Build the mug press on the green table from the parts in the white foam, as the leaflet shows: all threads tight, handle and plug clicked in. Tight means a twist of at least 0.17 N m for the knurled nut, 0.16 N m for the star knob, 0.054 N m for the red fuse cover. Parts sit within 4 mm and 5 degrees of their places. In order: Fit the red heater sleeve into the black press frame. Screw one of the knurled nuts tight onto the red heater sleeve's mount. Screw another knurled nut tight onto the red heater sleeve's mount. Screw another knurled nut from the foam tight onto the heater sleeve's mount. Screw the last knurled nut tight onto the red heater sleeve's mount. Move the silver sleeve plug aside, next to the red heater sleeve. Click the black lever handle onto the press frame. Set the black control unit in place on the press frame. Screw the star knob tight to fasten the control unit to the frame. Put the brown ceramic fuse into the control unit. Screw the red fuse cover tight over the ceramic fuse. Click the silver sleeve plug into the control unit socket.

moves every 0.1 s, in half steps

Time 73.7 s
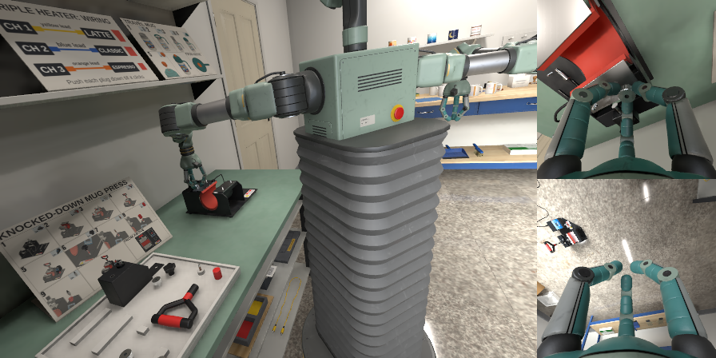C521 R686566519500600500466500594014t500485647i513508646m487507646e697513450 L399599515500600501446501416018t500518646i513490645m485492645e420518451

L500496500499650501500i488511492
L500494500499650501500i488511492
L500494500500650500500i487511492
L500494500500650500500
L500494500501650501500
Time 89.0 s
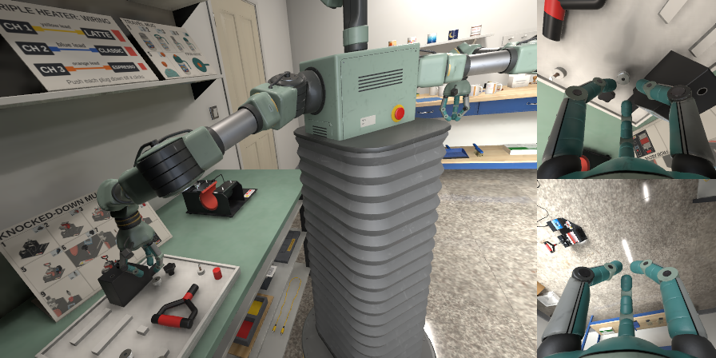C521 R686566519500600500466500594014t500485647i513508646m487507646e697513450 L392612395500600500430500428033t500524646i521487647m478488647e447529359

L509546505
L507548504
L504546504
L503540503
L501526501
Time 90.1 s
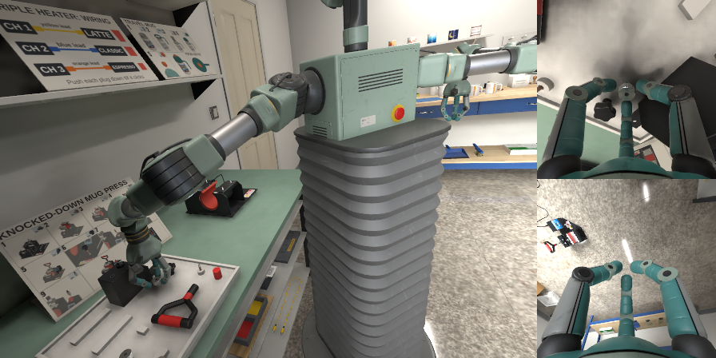C521 R686566519500600500466500594014t500485647i513508646m487507646e697513450 L393624396500600500430500428032t500524646i521488647m479488647e446534362

Lt500489500i490506500
Lt500496498i495503498m505503498
Lt500493495i490506493m510506493
Lt500488493i483510489m516510489
L500494500t500487494i483510490m517510490
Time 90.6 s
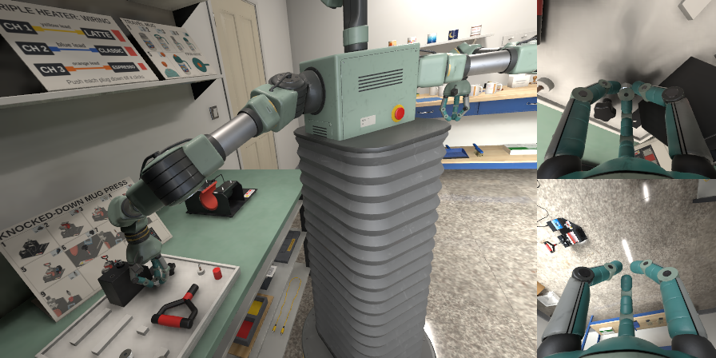C521 R686566519500600500466500594014t500485647i513508646m487507646e697513450 L393624396500600500430500428018t500518646i515491646m485492646e446534361

L500474503t500487494m516508491e503492494
L502448510500498500500e504482490
L506430541500492500500
L508426577500486500500
L509436609500482500500
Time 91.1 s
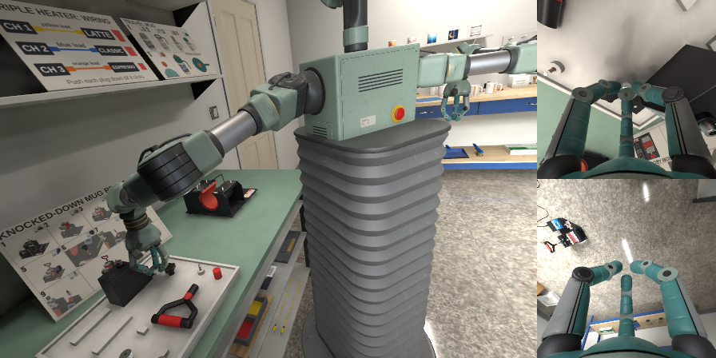C521 R686566519500600500466500594014t500485647i513508646m487507646e697513450 L394614401500600501433500426018t500517646i515491646m485492646e446530361

L512448624499478499500e451486548
L512458633499476499500
L511464634500476500500
L512466635500476500500e430458583
L513468634500476500500e428438591
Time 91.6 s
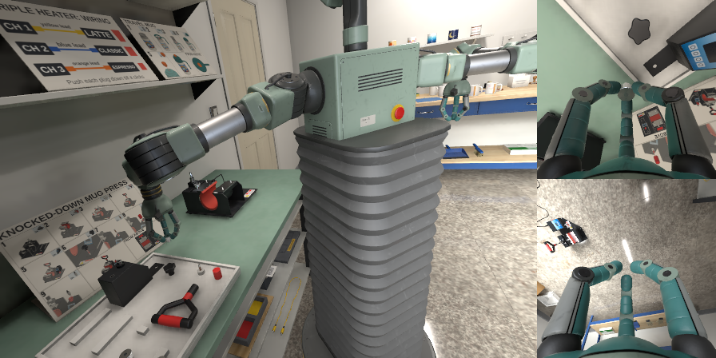C521 R686566519500600500466500594014t500485647i513508646m487507646e697513450 L396606429500600500446499416018t500517646i515491646m485492646e434526373

L515468635501476499500e428428602
L516470634501476499500e439442609
L516470637501476499500
L515468635501476499500
L515468635501476499500
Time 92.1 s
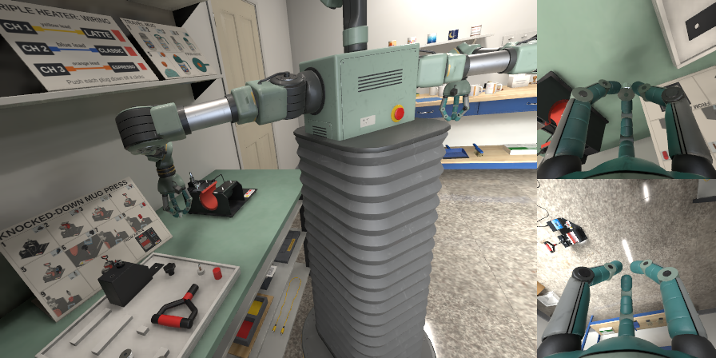C521 R686566519500600500466500594014t500485647i513508646m487507646e697513450 L399599458500600499462499408018t500517646i515491646m485492646e421514397

Re499500499 L515468632501476501500e472476617
L515468632501476501500e476482619
L515468632501476501500
L515466632501474499500
L515468630501476499500
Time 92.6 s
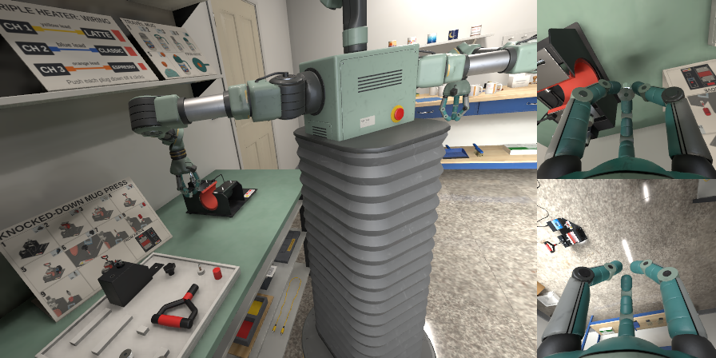C521 R686566519500600500466500594014t500485647i513508646m487507646e697512450 L402593486500600500479500402018t500517646i515491646m485492646e416509422

L512474611501480499500
L510478590501484501500
L506484565501488501500
L505486554501490501500
L506486568500488500500
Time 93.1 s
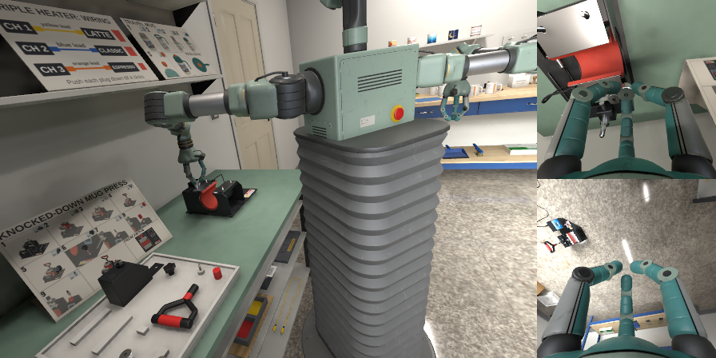C521 R686566519500600500466500594014t500485647i513508646m487507646e697512450 L404589505500600500491500400018t500517646i515491646m485492646e418508440

L509486592500484500500
L511488616500480500500
L513492623500478500500
L510506601501482501500
L509520568501488501500
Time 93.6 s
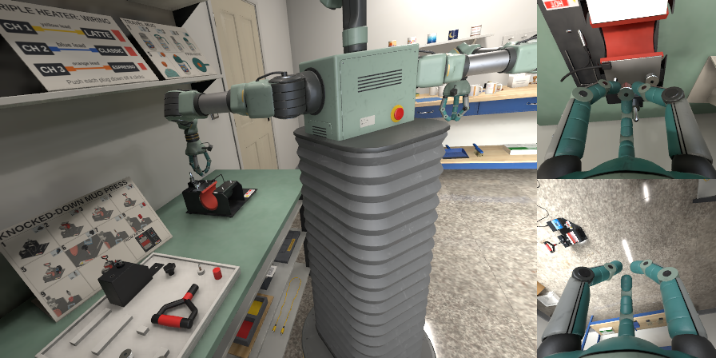C521 R686566519500600500466500594014t500485647i513508646m487507646e697512450 L406588528500600499504499400018t500517646i515491646m485492646e424509463

L504520531
hold
hold
L500498497
hold
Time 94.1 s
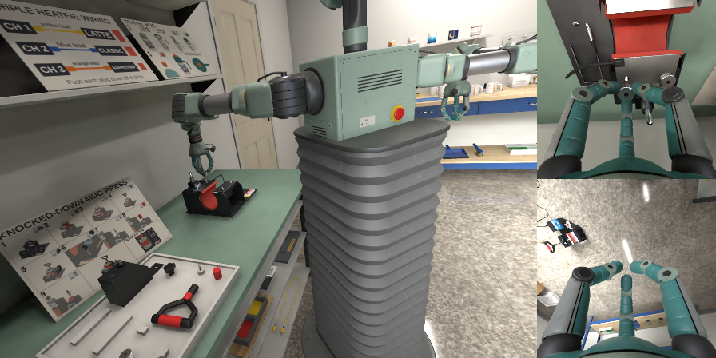C521 R686566519500600500466500594014t500485647i513508646m487507646e697512449 L406591532500600500507500400018t500517646i515491646m485492646e426512467

hold
L499510499i484510490m516507491
L497522497
L498530496
L500528497
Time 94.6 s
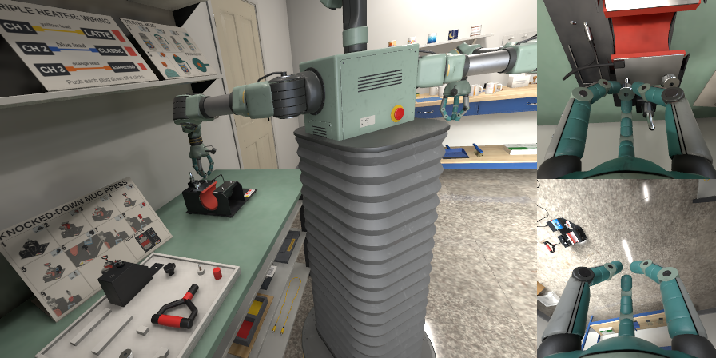C521 R686566519500600500466500594014t500485647i513508646m487507646e697512449 L406594532500600500507500400018t500517646i515492646m486492645e427514468

L500526497
L500522497
L501514499
hold
L501502499
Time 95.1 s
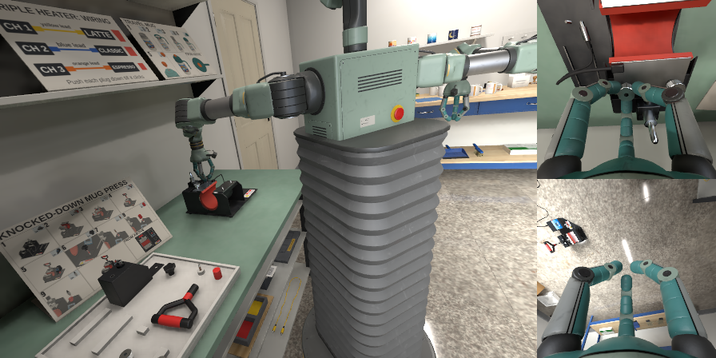C521 R686566519500600500466500594014t500485647i513508646m487507646e697512449 L406598532500600500507500400018t500517646i515492646m486492645e427516468

hold
hold
L501502499500546500500
L501502499500592500500
L500502497500628500500
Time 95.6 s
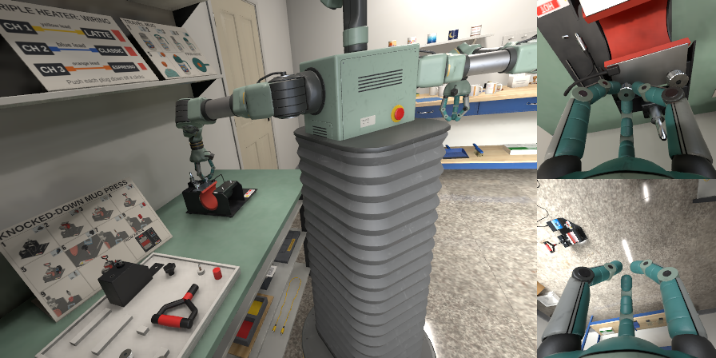C521 R687566519500600500466500594014t500485647i513508646m487507646e697512450 L406598532500600500477500403018t500517646i515492645m485492645e427516469

L500502497500642500500
L500502497500646500500e503496508
L500502497500646500500
L500502497500646500500
L500502497500646500500
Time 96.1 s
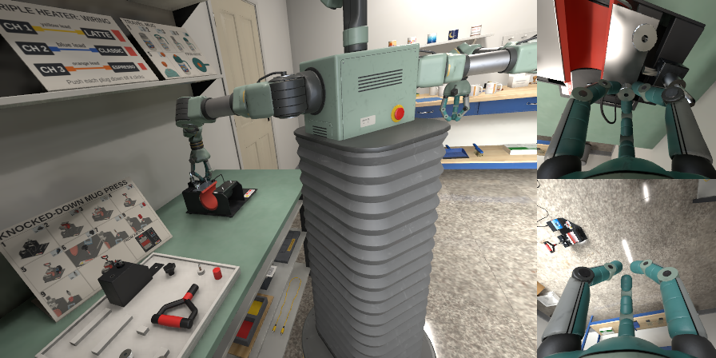C521 R687566519500600500466500594014t500485647i513508646m487507646e697512450 L406598532500600500404500471018t500518646i515492645m485493645e428515469

L500502497500646500500
L497502497500648500500i485509491m516504492
L500500497499646499500
L500500497500646500500
L500500497500646500500
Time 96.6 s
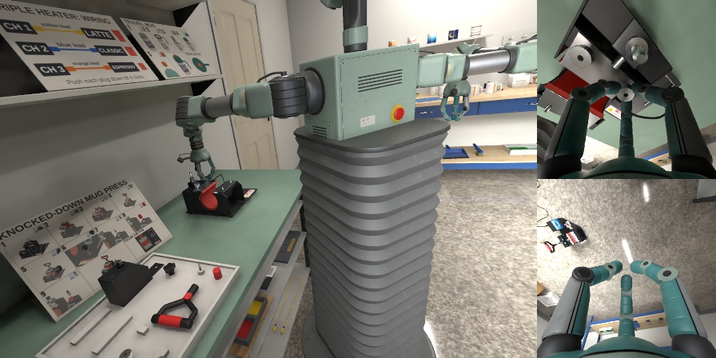C521 R686566519500600500466500594014t500485647i513508646m487507646e697512450 L406598532500600500428500569018t500517646i515491645m486492645e428515470

L498500496500646500500
L498500496500646500500i483510491m515507492
L498500496500644500500
L498500496500644500500
L497500497500644500500
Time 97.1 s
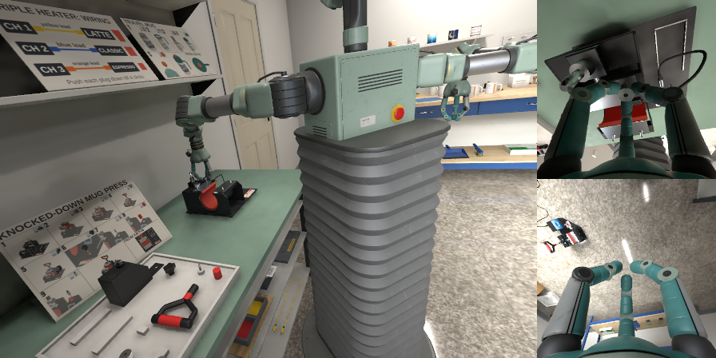C521 R687566519500600500466500594014t500485647i513508646m487507646e697512450 L406598532500600500524500597018t500517646i515491645m485492645e428515470

L497500497500646500500
L497500497500646500500
L499500499500646500500
L499500499500646500500
L499500499501646499500i485512491m517506492
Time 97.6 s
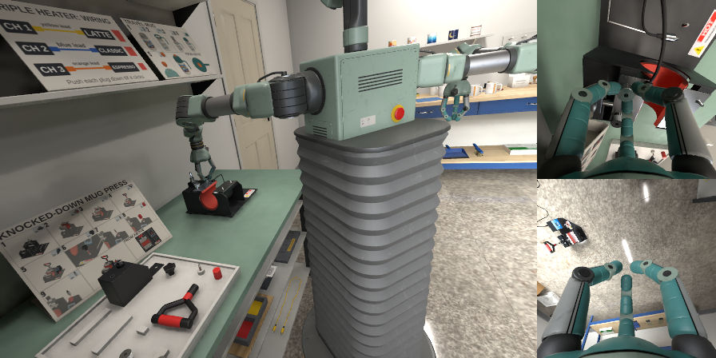C521 R687566519500600500466500594014t500485647i513508646m487507646e697512450 L406598532500600499596500527018t500517646i514491645m485492645e428514470

L499500499501646499500
L499500499503644500500
L499500499501638501500
L499500499501598501500
L499500499500554500500
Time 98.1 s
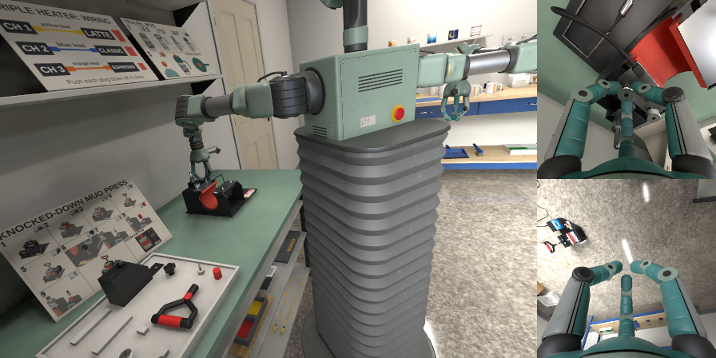C521 R687566519500600500466500594014t500485647i513508646m487507646e697512450 L406598532500600500580500440018t500517646i515492645m485492645e428514470

hold
hold
hold
hold
L501500499500498500500t500494497i492505496m509503496
L501500499500488500500t500501500i499500500m501500500
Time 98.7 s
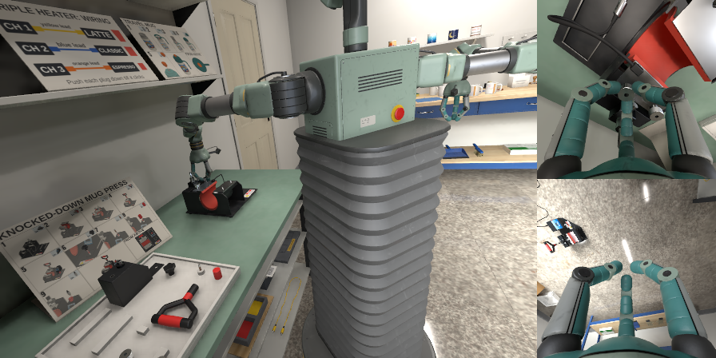C521 R687566519500600500466500594014t500485647i513508646m487507646e697512450 L406598532500600500577500436018t500518646i515492645m485492646e428514470

L501500499500446500500t500501500i501499500m499499500
L501500499500402500500t500502500i502499500m498499500e503496508
L501500499500366500500t500503500i503498500m497498500
L500498497500352500500t500503500i503498500m497498500
L500496497500350500500t500503500m497499500
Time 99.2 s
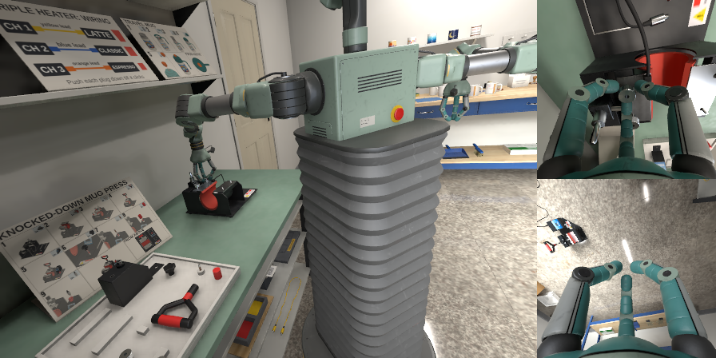C521 R686566519500600500466500594014t500485647i513508646m487507646e697512450 L406599532500600500600500509027t500522646i519490646m481490646e428514470

L500496497500350500500
L500498497500348500500i501499500m498499500
L500498497500348500500t500501500i502499500
L500498497500348500500i502499501m499498501
L500498497500348500500t500502501
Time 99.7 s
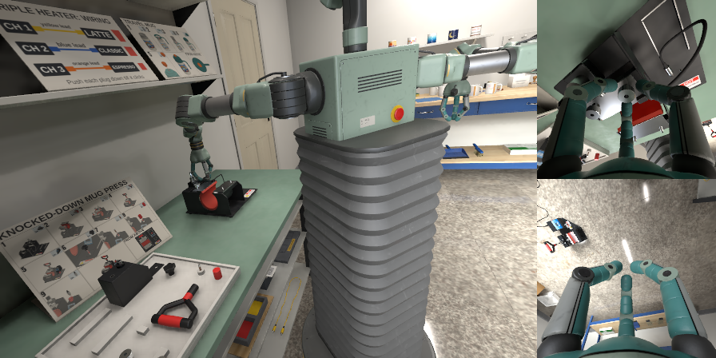C521 R686566519500600500466500594014t500485647i513508646m487507646e697512449 L406598533500600500538500593031t500524646i521491646m479488646e428514470

L500498497500348500500i501499501
L495500490500346500500t500501500
L498498493501348501500i501497500m499500500
L500498494500348500500i501499500
L500498497500348500500
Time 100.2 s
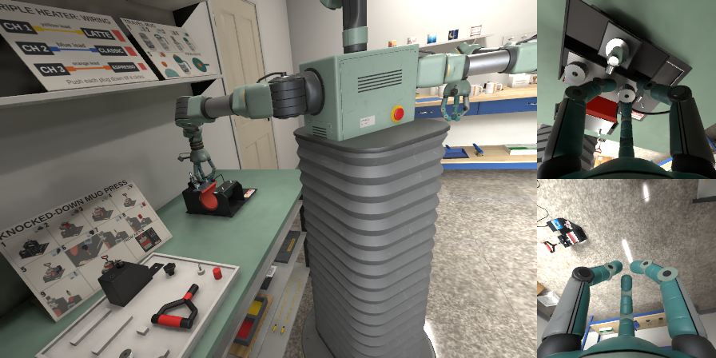C521 R686566519500600500466500594014t500485647i513508646m487507646e697512449 L406599532500600500434500575034t500525646i522487647m478488647e428515469

L501498499500348500500
L501498499500348500500
L501498499500348500500
L500496497500348500500
L500496497500348500500
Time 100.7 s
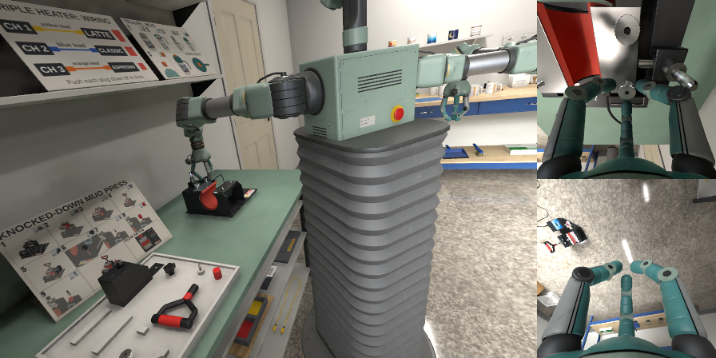C521 R687566519500600500466500594014t500485647i513508646m487507646e697512449 L407598533500600500403500476033t500523646i522487647m478488647e428516470

L495500490500346500500e500500503
L492500488501346499500
L497498494501348499500
L500498497500348500500
L501498499500348500500
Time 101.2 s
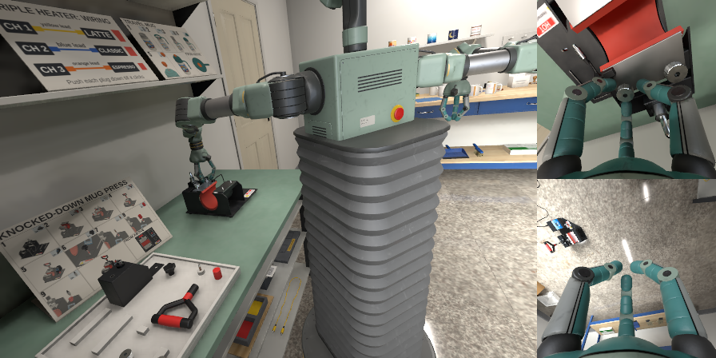C521 R686566519500600500466500594014t500485647i513508646m487507646e697512449 L406598532500600500479500402034t500525646i522488647m478488647e428516469

L503498500500356500500
L501498499500396500500
hold
hold
hold
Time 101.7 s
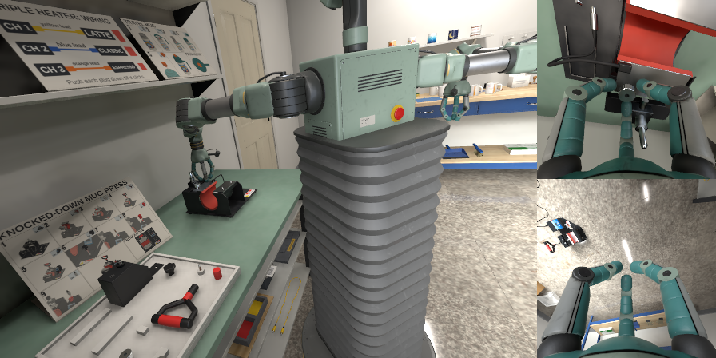C521 R687566519500600500466500594014t500485647i513508646m487507646e697512449 L406599532500600500535500406034t500525646i522488647m478488647e428516469

hold
hold
Lt500492500i493504500m508504500
L500498497500512500500t500488500i490506500m511506500
L500498497500552500500t500489500i490506500
L500498497500596500500t500498499i496502498m504502498
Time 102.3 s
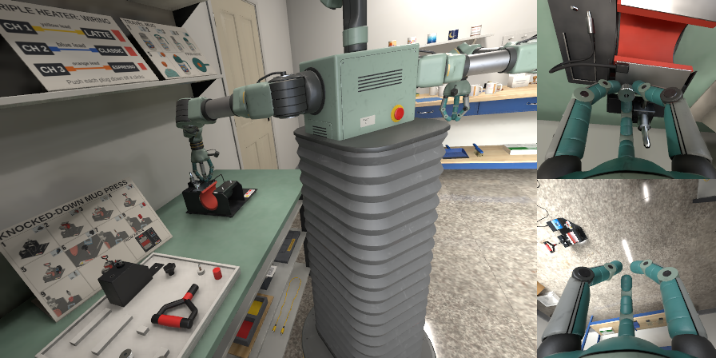C521 R687566519500600500466500594014t500485647i513508646m487507646e697512449 L406598532500600500520500402020t500518648i516491648m484491648e428516469

L500498497500630500500t500494495i492505494m509505493
L499498499500644500500t500489492i486509489m515509488
L499496499501648499500t500488493
L500494497501648499500m515507492
L500494497503648500500t500490495i487509492m514506493
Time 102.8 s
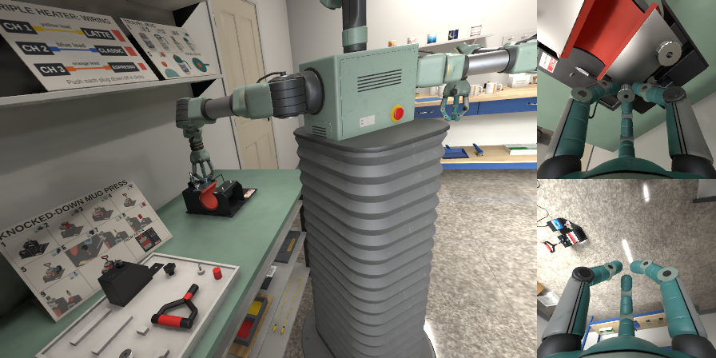C521 R686566519500600500466500594014t500485647i513508646m487507646e697512449 L406599532500600500426500433018t500517645i515491645m485492645e428516469

L500494497501648501500
L500494497501648501500i487510492
L500494497500650500500
L494494500499652499500t500488494i491508495m518502492
L499494499497652497500i490510493m517504491
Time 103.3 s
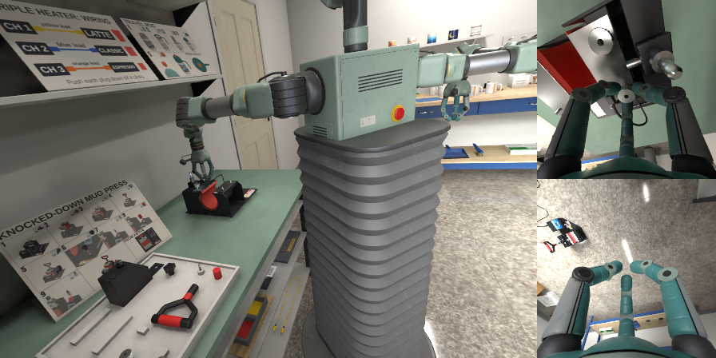C521 R686566519500600500466500594014t500485647i513508646m487507646e697512450 L406599532500600500406500534018t500517645i515491645m485492646e428516469

L500494497500650500500
L501494496501650499500i487511491m515507491
L500494497501650499500
L500494497500650500500
L500494497501650501500
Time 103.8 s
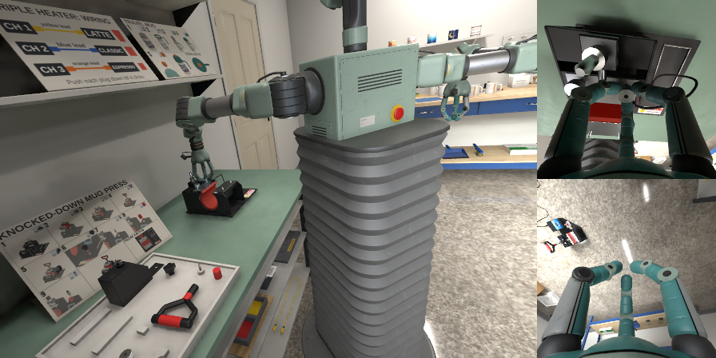C521 R686566519500600500466500594014t500485647i513508646m487507646e697512449 L406599532500600500486500599018t500517645i515491645m485492645e428515470

L500494497501650501500
L500494497500650500500
L499494499500650500500t500490495i488510493m516506492
L499494499500650500500
L499494499501648499500
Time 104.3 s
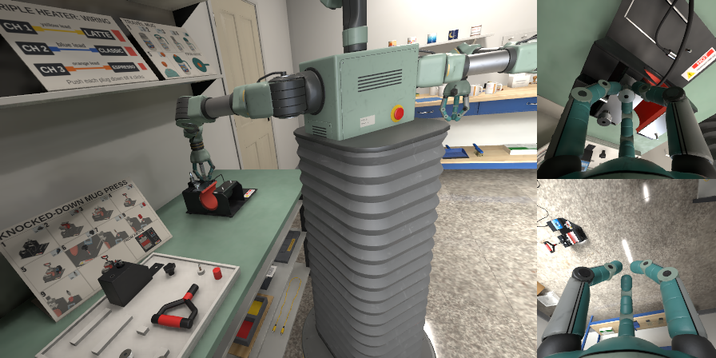C521 R686566519500600500466500594014t500485647i513508646m487507646e697512449 L406599532500600500581500558018t500517645i515491645m485492646e428515470

L499494499500648500500
L499494499500648500500
L500494497500650500500
L501494499500642500500m516504492
L501494499500602500500
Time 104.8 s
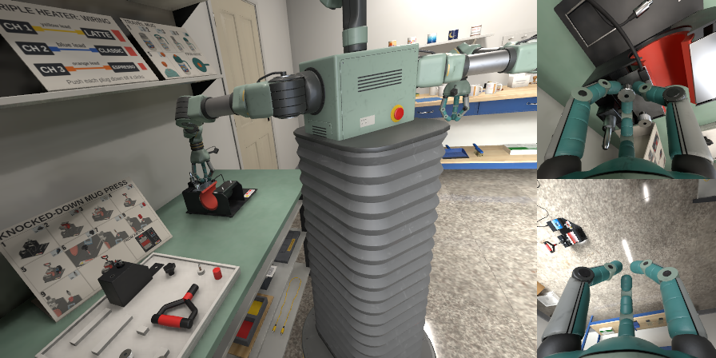C521 R686566519500600500466500594014t500485647i513508646m487507646e697512449 L406599532500600500591500458018t500518646i515492645m485492645e428515470

hold
L501494499500520500500
hold
hold
hold
L501494499501498499500t500494497i493505496m508503496
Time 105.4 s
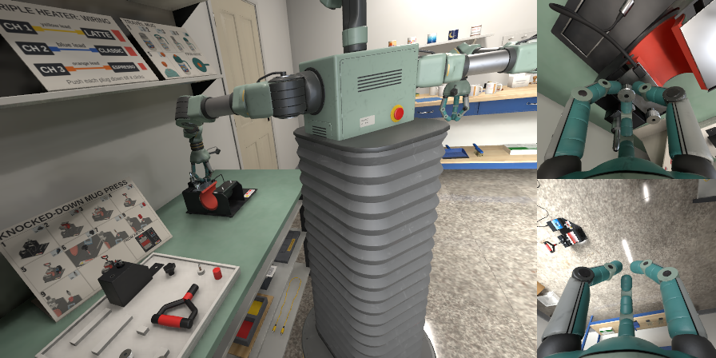C521 R686566519500600500466500594014t500485647i513508646m487507646e697512449 L406599532500600500583500445018t500518646i515492645m486492645e428515470

L501494499501488499500t500501500i499500500m500501500
L501494499500450500500t500502500i501499500m499499500
L501494499500406500500t500502500i503499500m498498500e505492507
L501496499500372500500t500503500i503498500m497498500
L500498497500358500500
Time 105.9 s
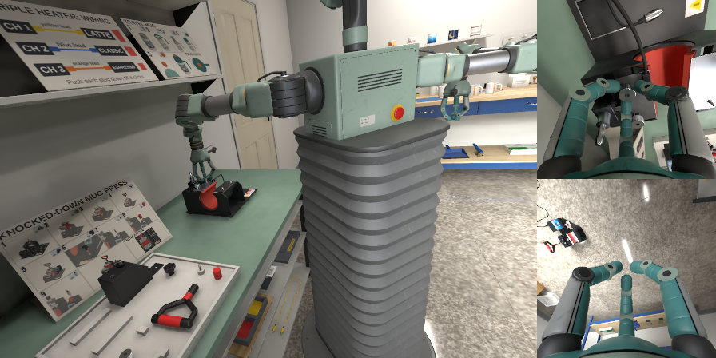C521 R686566519500600500466500594014t500485647i513508646m487507646e697512449 L406598532500600500600500496026t500522646i518491645m482489646e428514470

L501498496500356500500t500501500
L501498496500354500500
L501498496500354500500t500501500i501499500m498499500
L500498497500354500500i502498500
L500498497500354500500t500502501i502498501
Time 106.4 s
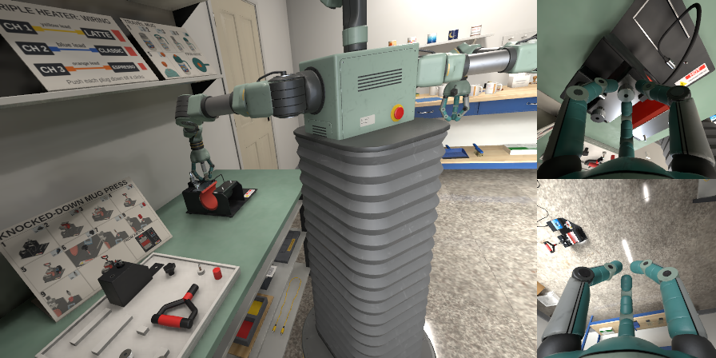C521 R686566519500600500466500594014t500485647i513508646m487507646e697512449 L406598532500600500553500585030t500523646i520489646m480489646e428514470

L500498497500354500500m498499501
L498498496500354500500
L495500490500352500500i501496501m499499500
L498498493501352499500i501498500
L500498497500354500500
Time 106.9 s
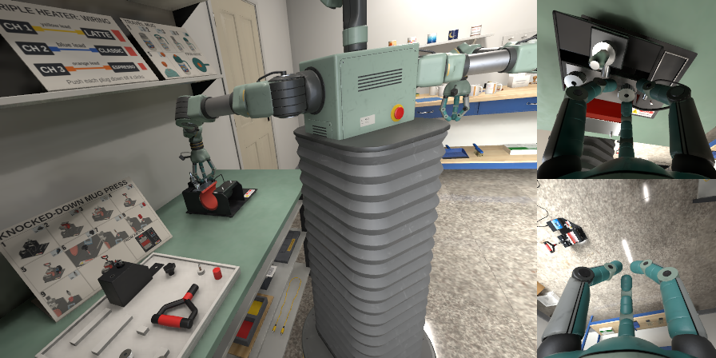C521 R686566519500600500466500594014t500485647i513508646m487507646e697512449 L406599532500600500451500587033t500525647i521487647m479488646e428515469

L500498497500354500500
L500498500500354500500
L501498499500354500500
L501496499500354500500
L500498497500354500500
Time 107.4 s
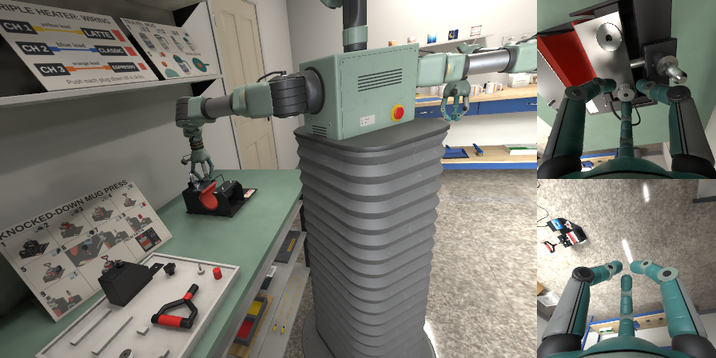C521 R686566519500600500466500594014t500485647i513508646m487507646e697512449 L406599532500600500401500510033t500525647i522487646m479488646e428515469

L500498497500354500500
L497500492500352500500t500501500e500502503
L494500489500350500500t500503500
L498498493501352499500
L500498497501352499500
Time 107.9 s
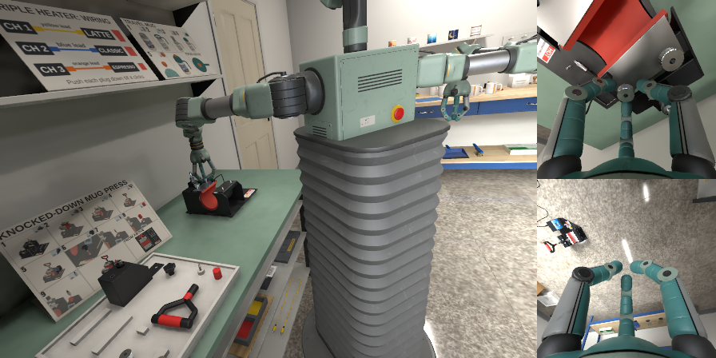C521 R686566519500600500466500594014t500485647i513508646m487507646e697512449 L406599532500600500452500412034t500525647i521487646m479488646e428516469

L501498499500354500500
L501498499500362500500
L501498499500402500500t500499500
L500496497500446500500
hold
